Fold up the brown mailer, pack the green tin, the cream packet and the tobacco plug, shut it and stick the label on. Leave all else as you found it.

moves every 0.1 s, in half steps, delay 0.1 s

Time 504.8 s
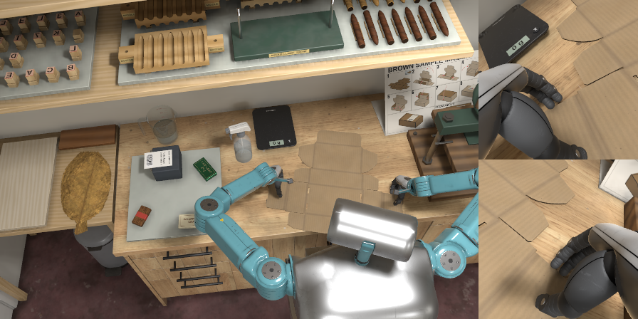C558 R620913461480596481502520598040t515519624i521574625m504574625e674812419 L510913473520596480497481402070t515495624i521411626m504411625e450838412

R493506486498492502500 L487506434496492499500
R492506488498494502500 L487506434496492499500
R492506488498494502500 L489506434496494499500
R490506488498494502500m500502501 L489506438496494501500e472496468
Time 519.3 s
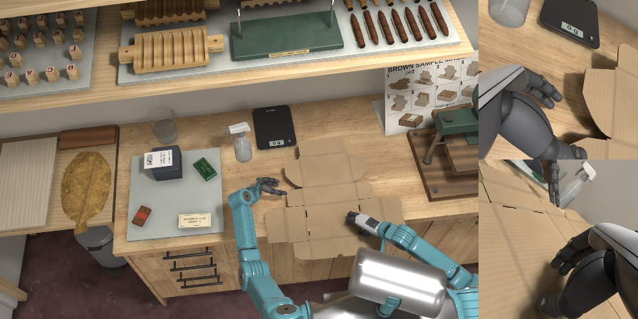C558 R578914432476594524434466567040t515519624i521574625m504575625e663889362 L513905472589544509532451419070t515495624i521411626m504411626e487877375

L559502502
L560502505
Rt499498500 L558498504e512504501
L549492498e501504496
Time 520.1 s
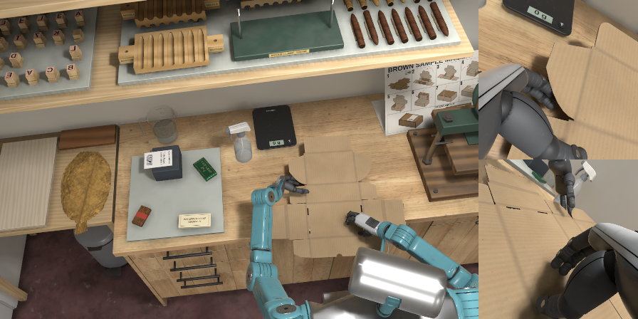C558 R578914432476594524434466566042t515518624i521574625m504575625e663889361 L532903472589545509533451419070t515495624i521410625m504411626e491880375

L500498500
hold
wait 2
R498496500503500497500t500494500i500506500m500506500
R496488499508500491500t500488500i500512500m500511500
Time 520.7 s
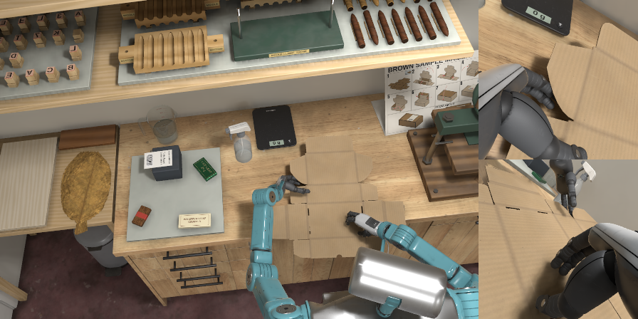C558 R578914432476594524434466566041t515519624i521574625m504575625e663889361 L532902472589545509533451419070t515495624i521410625m504411626e491880375

R494478501513498486500t500484500i500516500m500516500
R493472503517496479500 Li500501500
R487472503520494474500
R480474506522494472500
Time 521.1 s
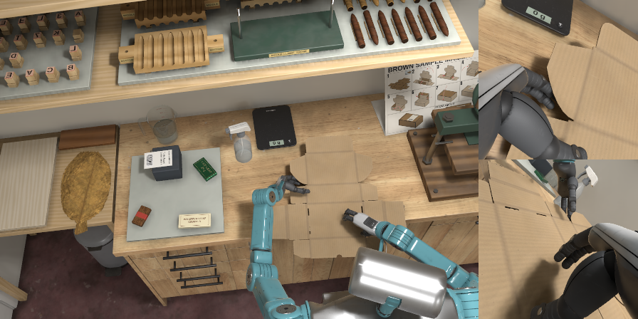C558 R578909432487593533428468562072t515503624i521591625m504591625e660889365 L532902472589545509533451419070t515495624i521411625m504411626e491880375

R476480509524496472500
R469484510524496474500
R465490513524496474500
R462494514522496472500
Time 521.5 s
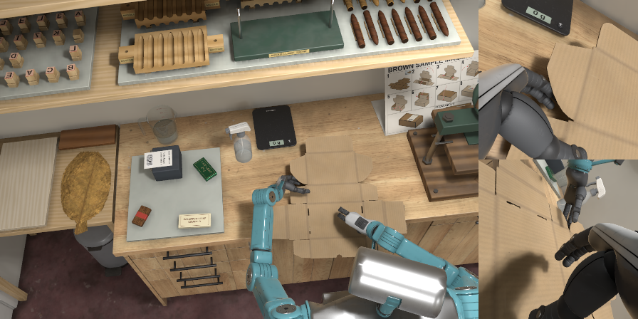C558 R573905435503587549420473554075t515502624i521591625m504592625e652890369 L532902472589545509533451419069t515496624i521411625m504411626e491880375

R460496514522496472500 Li500499500
R463500512524494472500
R469510510524494472500
R476520509524496472500
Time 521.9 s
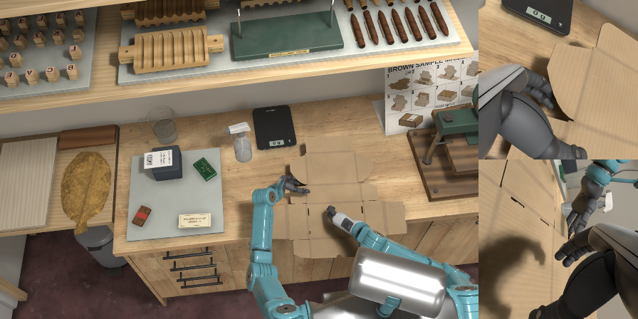C558 R565904438518575563414481547075t515502624i521591625m504592625e642891373 L532902472589545509533451419070t515495624i521410625m504411626e491880375

R484532507524496472500 Li500501500
R489542504522494474500
R496544501517496479500
R498538500511498486500
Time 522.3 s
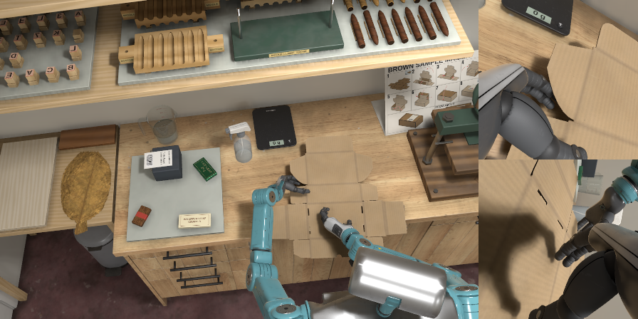C558 R562911440529559575410491542075t515502624i521591625m504592625e638892372 L532902472589545509533451419070t515495624i521411625m504411626e491880375

R498534500506498493500 L505494497504502501500
R500532500 L514486493508504500500i501500500
R502528498 L525476487516508499500
R502524498t502500500i505501501 L535466479524510501500
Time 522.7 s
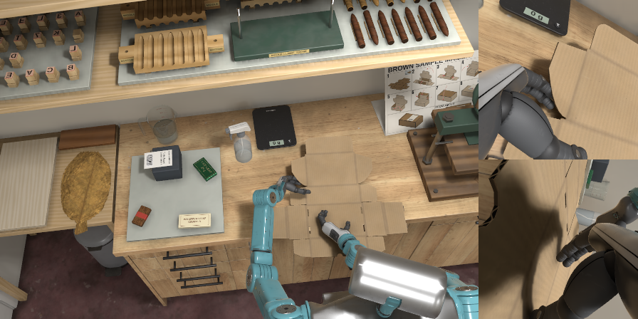C558 R562915441531553579409492541075t512502624i517591625m504592625e638893371 L533901470589544509531455417071t515495624i520408625m504411626e491882373

R502522498t504500501i506501501 L538464463533508501500i502505500
Rt506500501i507501501 L535466450537504500500
Rt508501501 L523472439539502500500i502508501
Rt509501501i506501500 L514480433539502500500i501505501
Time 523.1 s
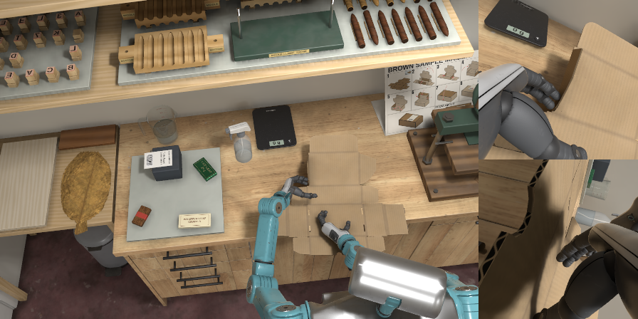C558 R562916441531553579409492541076t510501624i518591626m504592625e638893370 L540894462589543516529476407070t515495624i522410625m504411626e491890361

Rt506503501i504499500m500499500 L504492431537502500500i500500501
Rt505507501i503496500m500497500 L503500429533502499500i499498500
L501508429529502500500
Ri503496501 L501516429525502499500
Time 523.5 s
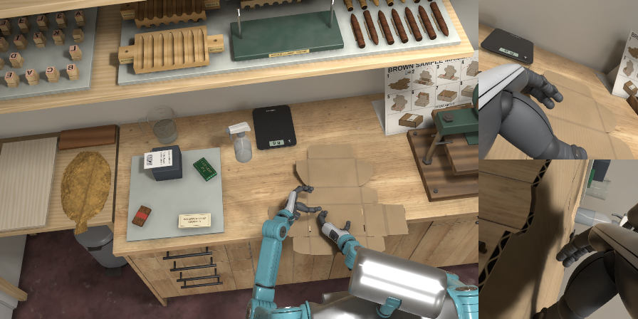C558 R562916441531553579409492541074t509502624i518592625m504590625e637893370 L541892446589537527528503404069t515496624i521411626m504411626e489897342

Rt506505501 L500526431521500498500
Rt506503501i503497501m500501500 L501532437518500500500
Ri503498500 L502522462
Rt506502500 L501510488504502499500
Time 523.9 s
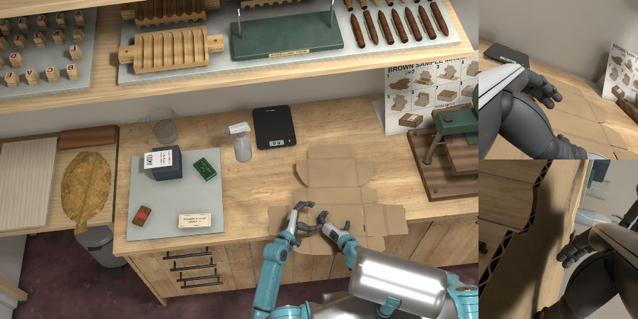C558 R562916441531553579409492541073t509503624i518592625m504590625e638893370 L541897434589534532528515405070t515496624i521411625m504411626e485899327

Rm500501500
L500502502500500500500
Rt506502501
Rt506501501i504499501m500501500 L500500502
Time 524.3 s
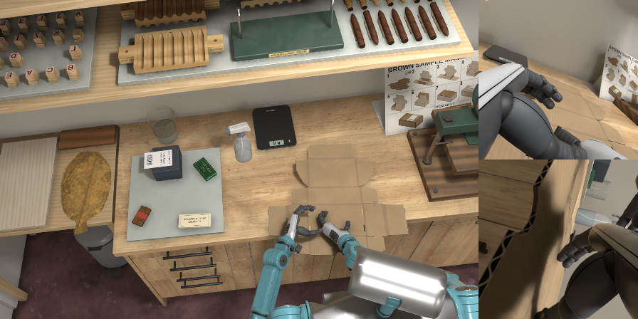C558 R562916441531553579409493541074t509503624i517592625m504590625e638893370 L541897433589533532528516405070t515496624i521411625m504411626e485898327

hold
hold
hold
L500502502
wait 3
L502520482506500499500
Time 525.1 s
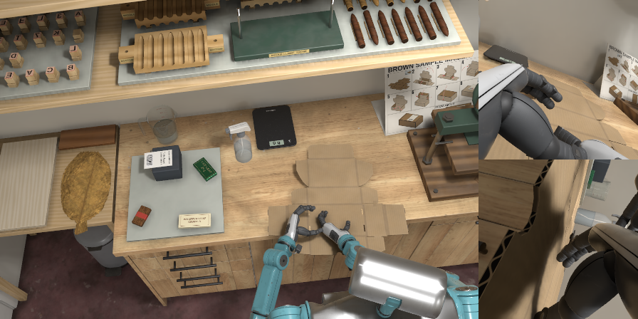C558 R562916441531553579409492541074t509503624i517592625m504591625e638893370 L541897433589533532528515405070t515496624i521411625m504411626e485898327

L502538464514502501500
L499538465514500501500
L498526479508500500500
L500514490
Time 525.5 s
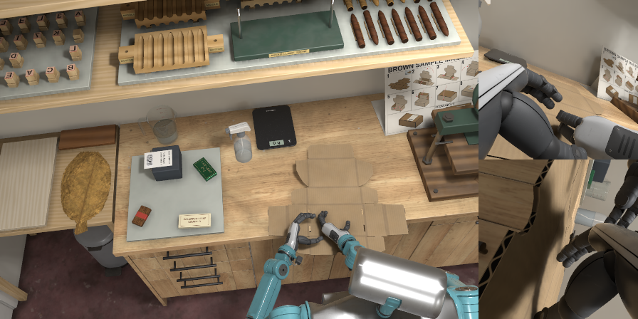C558 R562916441531553579409492541074t509503624i517592625m504591625e638893370 L541904427589531534528523407070t515496624i521411625m504411626e477895322

L498506498500500500500
hold
hold
hold
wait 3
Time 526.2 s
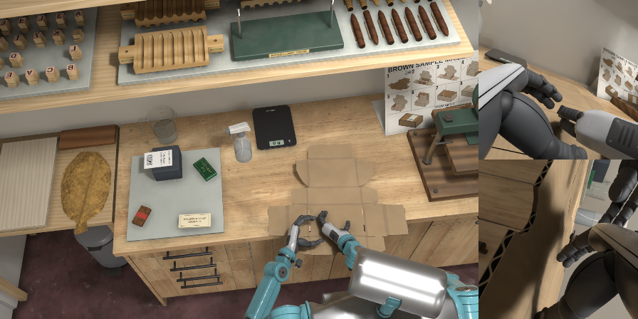C558 R562916441531553579409492541074t509503624i517592625m504591625e638893370 L541904427589531534528524407070t515496624i521411625m504411626e476894322

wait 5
L499498504
L499490512498500500500
L501478523492500500500
L501464543484500499500
L496452565478500499500
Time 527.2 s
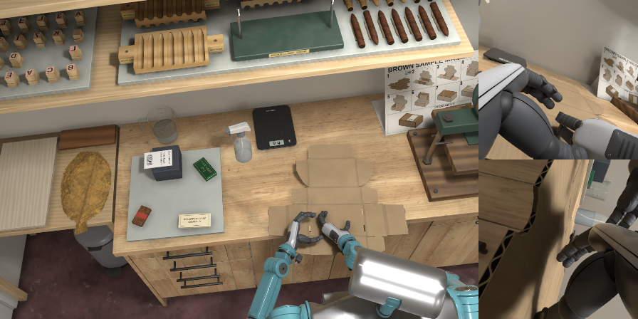C558 R562916441531553579409492541074t509503624i517592625m504591625e638893370 L541900431589532532527518406070t515496624i521411625m504411626e483898325

L495454583473500500500
L497464593471498500500
L498478594467498499500
L498490587465500501500
